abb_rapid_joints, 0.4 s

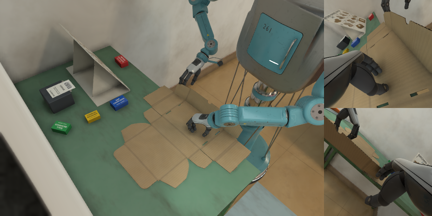R joints 30 60 -90 119 -37 -56 103, 354 -219 37, 34 6 -94, 92 15 35, 62, tips 15 9 124, 21 85 125, 4 85 125. L joints 40 16 -53 69 59 -53 -37, 484 42 17, 0 0 -100, -38 92 0, 35, tips 15 -20 124, 21 -69 125, 4 -71 125. Torso joints 410. Base. Camera 961 472 849, -37 -56 -74, -85 53 2
T_ROB_R: MoveAbsJ [29.8,59.8,-89.7,119.2,-36.7,-56.2,102.6], vmax, fine, tool0;
T_ROB_R: g_MoveTo 61.5;
T_ROB_R: Set_thumb [15.5,8.7,124.4];
T_ROB_R: Set_index [20.9,85.0,125.5];
T_ROB_R: Set_middle [4.0,85.4,125.4];
T_ROB_L: MoveAbsJ [40.4,15.9,-53.4,68.8,59.4,-52.6,-37.3], vmax, fine, tool0;
T_ROB_L: g_MoveTo 35.0;
T_ROB_L: Set_thumb [15.3,-20.0,124.4];
T_ROB_L: Set_index [20.6,-68.8,125.0];
T_ROB_L: Set_middle [4.2,-71.3,125.1];
Set_torso [409.9];
Set_base [0.0,0.0,0.0];

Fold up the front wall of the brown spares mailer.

T_ROB_R: MoveAbsJ [40.9,52.4,-87.8,114.0,-14.2,-54.5,89.5], vmax, fine, tool0;
T_ROB_R: g_MoveTo 61.9;
T_ROB_R: Set_thumb [15.4,8.4,124.3];
T_ROB_R: Set_middle [4.1,85.2,125.4];
T_ROB_L: MoveAbsJ [39.5,15.7,-53.4,67.1,60.2,-51.0,-39.3], vmax, fine, tool0;
T_ROB_L: g_MoveTo 34.7;
T_ROB_L: Set_thumb [15.2,-22.6,124.2];
T_ROB_L: Set_index [20.6,-71.8,125.7];
T_ROB_L: Set_middle [4.2,-72.4,125.5];
